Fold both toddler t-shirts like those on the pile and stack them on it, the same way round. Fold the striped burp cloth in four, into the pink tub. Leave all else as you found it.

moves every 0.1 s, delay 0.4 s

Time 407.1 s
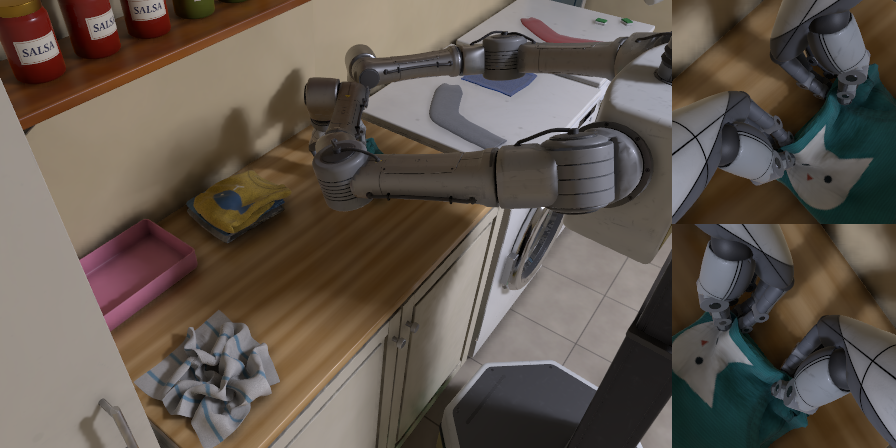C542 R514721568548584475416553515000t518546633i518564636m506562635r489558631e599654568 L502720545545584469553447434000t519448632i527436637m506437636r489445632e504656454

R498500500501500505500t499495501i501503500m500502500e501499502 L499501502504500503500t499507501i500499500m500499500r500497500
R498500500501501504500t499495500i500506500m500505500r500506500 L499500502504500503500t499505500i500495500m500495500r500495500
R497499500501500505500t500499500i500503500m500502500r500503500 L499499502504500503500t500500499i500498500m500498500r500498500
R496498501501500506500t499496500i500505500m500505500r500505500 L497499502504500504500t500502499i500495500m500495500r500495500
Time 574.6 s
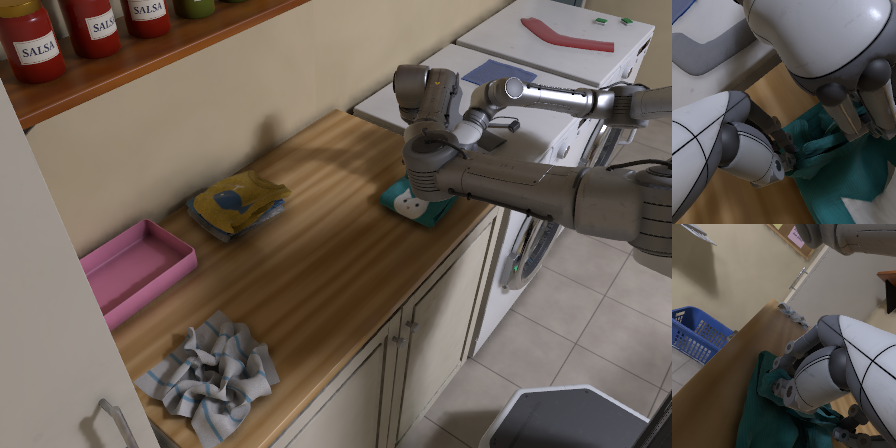C542 R569716527475591468443459429000t518548632i528560636m507559635r489553632e680685561 L547716545475592468443460428000t519449631i526437636m505440635r489445631e544653457

R502503501t504530483 L503502501t503472484
R502503501t504530483 L503502501t503472484
R503503501t504530483 L502503501t503472484
R503503501t504530483 L502503501t503472484
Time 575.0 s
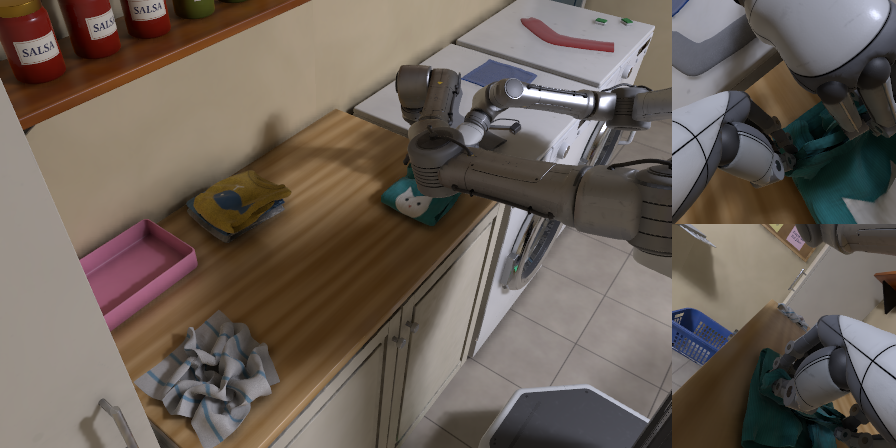C542 R570718529474591467443458429000t518548632i528560636m507559635r489553632e682686561 L548717546474591467443458429000t519449631i526437636m505440635r489445631e546653459

R502503501t504530483 L502503500t503472484
R502503500t504530483 L502502500t503472484
R501501499t504530483 L502501499t503472484
Rt504530483 L501500499500500500500t503472484
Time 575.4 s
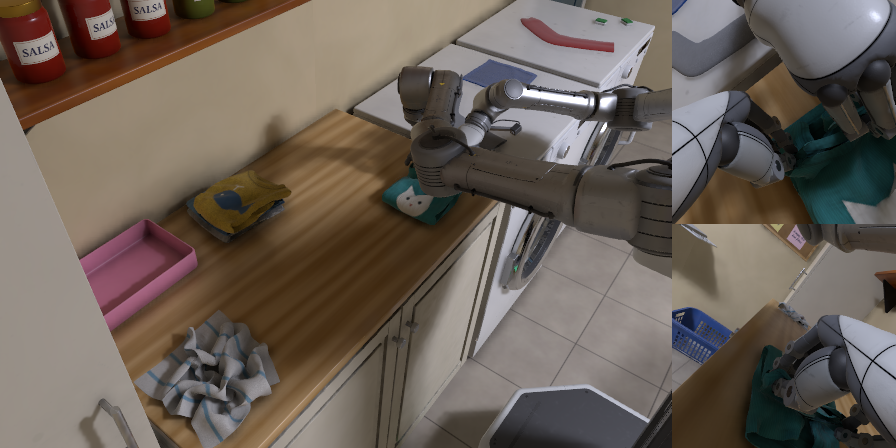C542 R571720530474591467443458429000t518548632i528560636m507559635r489553632e683686560 L549719548474591468443458429000t519449631i526437636m505440635r489445631e548654461

R500499499t504530483 Lt503472484
Rt504530483 Lt503472484
Rt504530483 Lt503472484
Rt504530483 Lt503472484
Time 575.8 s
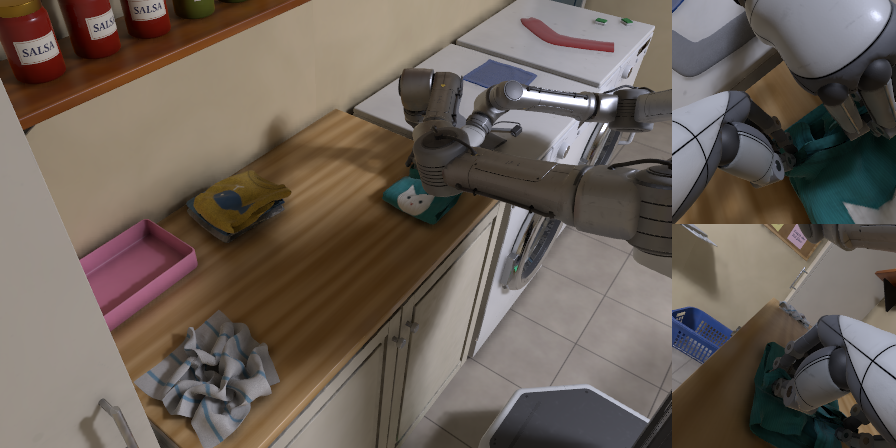C542 R572721531474591467443458429000t518548632i528560636m507559635r489553632e683687560 L550720548474591468443458429000t519449631i526437636m505440635r489445631e549655462

Rt504530483 Lt503472484
Rt504530483 Lt503472484
Rt504530483 Lt503472484
Rt504530483 Lt503472484
Rt504530483 Lt503472484
Rt504530483 Lt503472484
Rt504530483 Lt503472484
Rt504530483 Lt503472484
Rt504530483 Lt503472484
Rt504530483 Lt503472484
Rt504530483 Lt503472484
Rt504530483 Lt503472484
Rt504530483 Lt503472484
Rt504530483 Lt503472484
Rt504530483 Lt503472484
Rt504530483 Lt503472484
Rt504530483 Lt503472484
Rt504530483 Lt503472484
Rt504530483 Lt503472484
Rt504530483 Lt503472484
Rt504530483 Lt503472484
Rt504530483 Lt503472484
Rt504530483 Lt503472484
Rt504530483 Lt503472484
Rt504530483 Lt503472484
Rt504530483 Lt503472484
Rt504530483 Lt503472484
Rt504530483 Lt503472484
Rt504530483 Lt503472484
Rt504530483 Lt503472484
Rt504530483 Lt503472484
Rt504530483 Lt503472484
Rt504530483 Lt503472484
Rt503530484 Lt503472484
R500499498504500497500t502522490i494482493m499490496r500502500 L502499499504500497500t502480490i496520492m501508496r500499500e496500496
R500499498508500493500t500506498i496492497m499496498r500505500 L503499500508500493500t499497499i498510497m501503499r500495500
R500499498511500492500t498493502i497501499m499502499r500508500 L502499499510500491500t498510503i499503499m501499500r500493500
R499499498511500492500t499493502i497500499m500501499r500506500 L502500499511500491500t498511503i499503499
R500499498510500491500t498490502i498502499m500503500r500506500 L503500500511500491500t498514503i499501499m501497500r500496500
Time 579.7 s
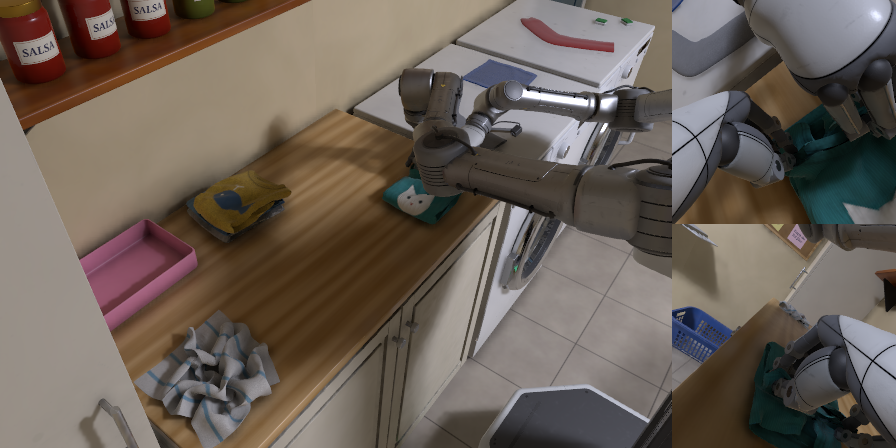C542 R571721531474591467443458429000t518548632i528560636m507559635r489553632e683687560 L550720548474591467443458429000t519449631i526437636m505440635r489445631e549655462

R501499499510500491500t499493501r500503500 L503499500511500492500m500498500r500499500
R500499499510500493500t499494500i499505500m500505500r500505500 L502499500510500492500t498509501i500496500m500496500r500496500
R500498499509500493500t500499500i500502500m500501500r500502500 L502500499508500493500t500501500i500498500m500499500r500498500
R501498499508500493500t500498500i500504500m500504500r500504500 L502499499508500493500t500501499i500495500m500496500r500495500
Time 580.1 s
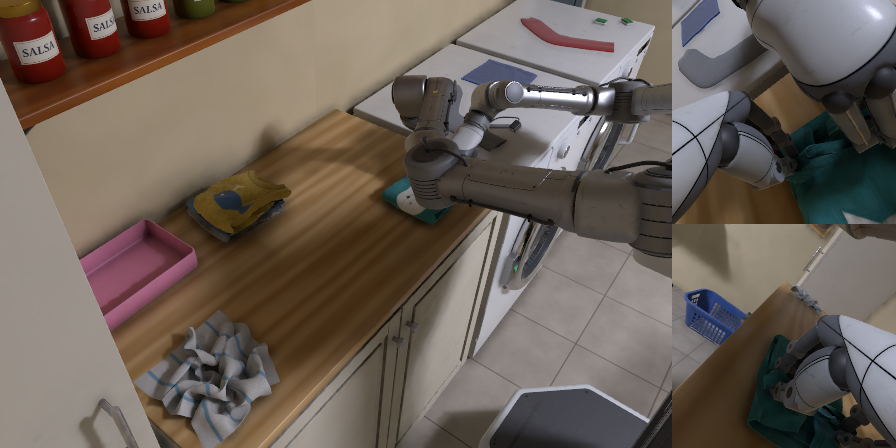C542 R572722531484597480440474425002t517543634i525561635m506561635r489560632e680682563 L551721549484597480439475425001t517457634i525439636m506439635r489439631e544658455

R501498499508500494500t500499500i501502500m500502500 L501499499508500493500t500498499i500498500m500499500r500499500
R501498499508500494500t499496500i501505500m500505500r500505500 L501500499508500493500t500502500i500496500m500496500r500496500
R501497500508500493500t500499500i500501500m500501500r500501500 L502499500508500494500t500501500i500498500m500498500r500498500
R502498501509500493500t499496500i500503500m500504500r500504500 L502499499508500493500t499504500i500495500m500495500r500495500
